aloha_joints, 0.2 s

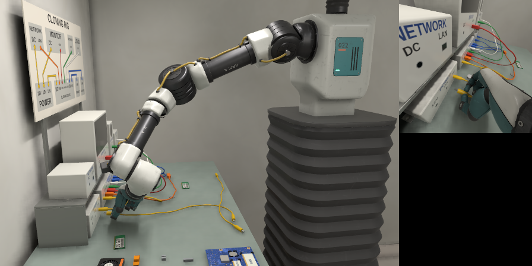R joints -33 67 62 -134 80 -4, 28 -698 27, -6 -47 -88, -100 4 5, 0, tips 18 35 106, 19 55 108, 7 45 63, -10 43 56, -22 42 51. Torso joints 444. Base. Camera 942 -571 470, -97 14 -21, 15 99 0
[-0.578, 1.177, 1.075, -2.340, 1.402, -0.078, 0.00, 0.018, 0.035, 0.106, 0.019, 0.055, 0.108, 0.007, 0.045, 0.063, -0.010, 0.043, 0.056, -0.022, 0.042, 0.051, 0.444, 0.000, 0.000, 0.000]

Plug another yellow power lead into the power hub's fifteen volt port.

[-0.525, 1.149, 1.012, -2.378, 1.394, -0.128, 0.00, 0.021, 0.046, 0.101, 0.021, 0.044, 0.101, 0.007, 0.045, 0.063, -0.010, 0.043, 0.056, -0.021, 0.041, 0.051, 0.444, 0.000, 0.000, 0.001]
